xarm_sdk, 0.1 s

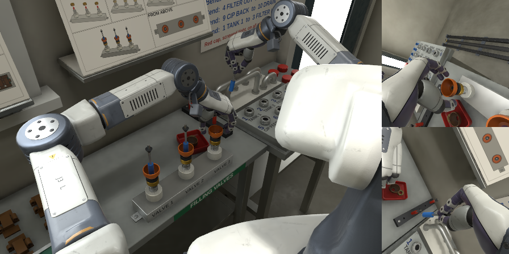R 750 -48 1052, 25 1 -97, 37 92 11, 0, tips 15 38 125, 23 47 124, 6 52 126, -10 41 60, -22 40 55. L 600 30 941, 17 3 -99, -14 99 0, 54, tips 14 -12 125, 24 -81 125, 6 -81 125, -10 -40 66, -22 -40 59. Base. Camera -88 152 1484, 79 -6 -61, -8 -100 0
right.set_servo_cartesian([749.9, -48.3, 1052.0, 173.7, 13.0, 156.9])
right.set_gripper_position(0)
right.move_thumb(14.6, 38.0, 124.6)
right.move_index(22.8, 46.9, 124.5)
right.move_middle(5.9, 52.3, 125.5)
right.move_ring(-9.9, 41.4, 60.5)
right.move_little(-21.7, 40.3, 54.8)
left.set_servo_cartesian([600.3, 30.1, 941.2, 179.8, 9.8, -171.9])
left.set_gripper_position(476)
left.move_thumb(14.5, -12.1, 124.6)
left.move_index(24.0, -80.9, 125.4)
left.move_middle(6.3, -80.8, 125.1)
left.move_ring(-9.6, -40.1, 65.9)
left.move_little(-21.6, -39.5, 59.4)
base.move(0.0, 0.0, 0.0)

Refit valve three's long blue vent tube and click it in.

right.set_servo_cartesian([748.1, -47.6, 1052.0, 173.7, 13.0, 156.9])
right.set_gripper_position(4)
right.move_thumb(16.7, 43.8, 122.4)
right.move_index(22.9, 47.9, 124.6)
right.move_middle(5.8, 50.6, 124.7)
right.move_ring(-10.0, 41.4, 60.5)
right.move_little(-21.4, 40.3, 54.9)
left.set_servo_cartesian([597.4, 32.3, 962.0, 179.7, 9.6, -171.9])
left.move_thumb(14.5, -12.2, 124.6)
left.move_index(23.9, -81.6, 125.4)
left.move_middle(6.2, -81.3, 125.1)
left.move_ring(-9.6, -39.9, 65.9)
left.move_little(-21.3, -39.5, 59.1)
